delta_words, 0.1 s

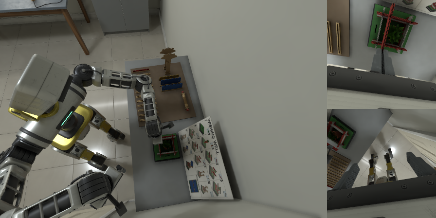R -156 674 -18, 0 100 -1, -51 0 -86, 110. L 14 932 226, 15 99 3, 15 1 -99, 3. Base. Camera 1123, 4 92 40, 100 -4 0

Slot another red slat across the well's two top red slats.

R right 0 tipaway 0 L right 15 near 48 tipnear 1 close 3 B500500500
